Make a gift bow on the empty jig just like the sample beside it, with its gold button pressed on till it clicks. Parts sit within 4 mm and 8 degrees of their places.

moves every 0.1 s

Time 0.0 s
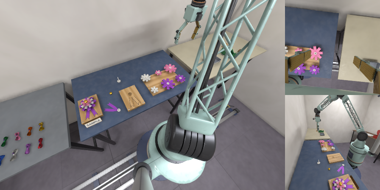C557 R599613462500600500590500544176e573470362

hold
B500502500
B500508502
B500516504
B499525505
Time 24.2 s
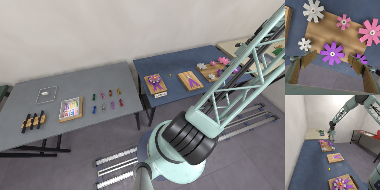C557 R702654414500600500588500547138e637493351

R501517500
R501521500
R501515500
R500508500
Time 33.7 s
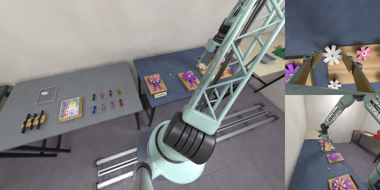C557 R657660441500600500600500509091e613492369

hold
hold
R500501500500499500496
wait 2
R500492500
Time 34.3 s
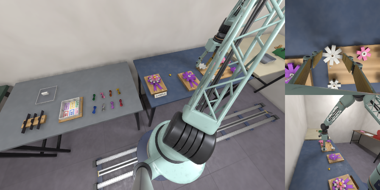C557 R657660441500600500600500510091e613492369

R499482500
R497472497500501500500
R493471494
R482474484499502500500
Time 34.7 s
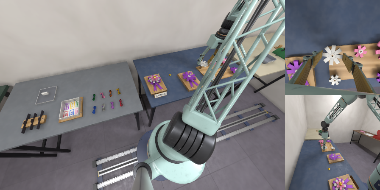C557 R656650440500600501600500509091e610486365

R471481475499504500500
R462489468499505500500
R459494465499505501500
R459498464498505502500
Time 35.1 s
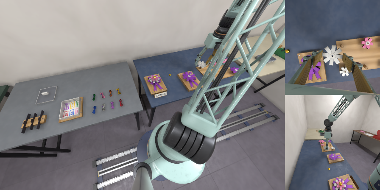C557 R642645428502600501600498503091e600474357

R459499464498506502500
R458500464498506502500
R459501464498505501500
R464503469499504501500
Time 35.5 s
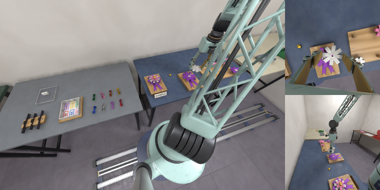C557 R627645415501600501600499495091e591466349

R470505474498504502500
R481509483498503502500
R490513492
R497514497
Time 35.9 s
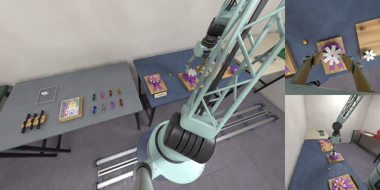C557 R616648405501600500600499491091e588464348

R499511499
R500506500
hold
hold
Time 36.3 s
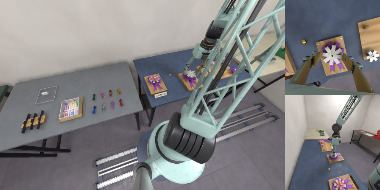C557 R616651405500600500600500491091e589466350

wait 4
R501501500
R501502501
R501504501
R500505500
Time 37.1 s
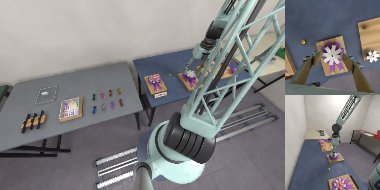C557 R616652405500600500600500491091e589466351

R500504500
hold
hold
R500506500
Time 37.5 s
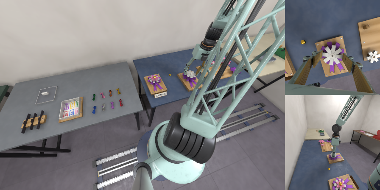C557 R616653405500600500600500491091e590467352

R500511500
R500514500
R500510499
R500505500
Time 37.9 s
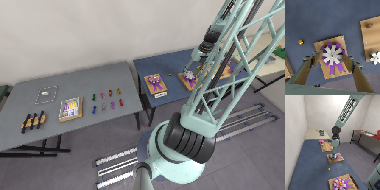C557 R616658405500600500600500491091e591469355

hold
hold
R500500500500500500517
hold
hold
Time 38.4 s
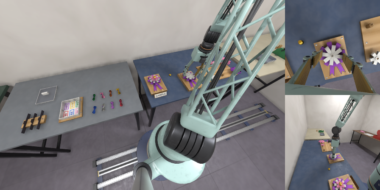C557 R616658405500600500600500491096e591469355

hold
hold
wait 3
R500490500
R501480500500500500497
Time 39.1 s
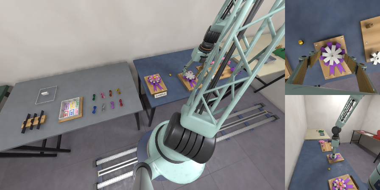C557 R616657405500600500600500491108e591469354

R508473505
R519475512500499500494
R533482521
R543488527500498501496
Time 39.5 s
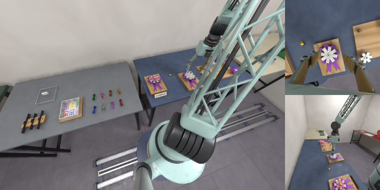C557 R623647410500600500600500492102e592466350

R550496531500498500500
R552500531500498500496
R552501531500498499500
R552502531501498499497
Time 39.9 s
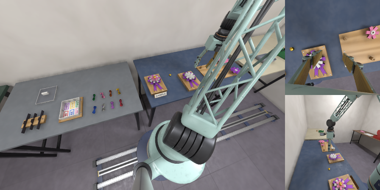C557 R644645422498600499600502495094e603474355

R551501531501498498500
R551501532502498498496
R552501532502498498500
R552502532502497498496
